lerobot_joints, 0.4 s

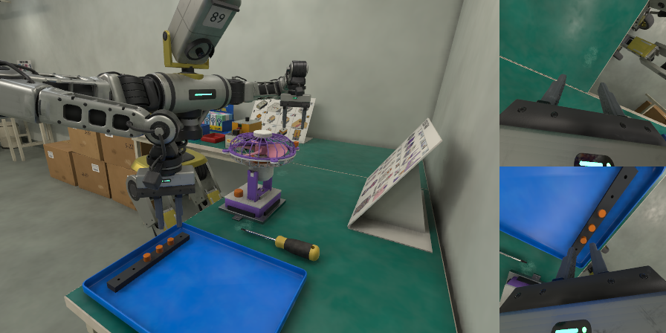R joints 111 77 -122 125 88 -78 84, 336 -313 71, 0 0 -100, -60 -80 0, 26. L joints 90 85 -68 133 -75 106 -18, 287 315 201, 0 -1 -100, -93 -37 0, 61. Torso joints 325. Base. Camera 769 -602 375, -57 75 -33, 79 61 3
{"right_j1.pos": 111.4, "right_j2.pos": 76.8, "right_j3.pos": -122.0, "right_j4.pos": 125.5, "right_j5.pos": 87.8, "right_j6.pos": -78.2, "right_j7.pos": 84.3, "right_grip.pos": 24, "left_j1.pos": 89.6, "left_j2.pos": 84.6, "left_j3.pos": -67.6, "left_j4.pos": 133.0, "left_j5.pos": -74.6, "left_j6.pos": 105.5, "left_j7.pos": -18.0, "left_grip.pos": 55, "t1.pos": 325.0, "forward.pos": 0.0, "left.pos": 0.0, "turn_left.pos": 0.0}

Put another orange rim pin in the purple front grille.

{"right_j1.pos": 109.5, "right_j2.pos": 77.3, "right_j3.pos": -120.1, "right_j4.pos": 125.4, "right_j5.pos": 87.4, "right_j6.pos": -78.6, "right_j7.pos": 84.3, "right_grip.pos": 24, "left_j1.pos": 89.5, "left_j2.pos": 84.7, "left_j3.pos": -67.7, "left_j4.pos": 133.1, "left_j5.pos": -74.7, "left_j6.pos": 105.5, "left_j7.pos": -18.0, "left_grip.pos": 55, "t1.pos": 325.2, "forward.pos": 0.0, "left.pos": 0.0, "turn_left.pos": 0.0}
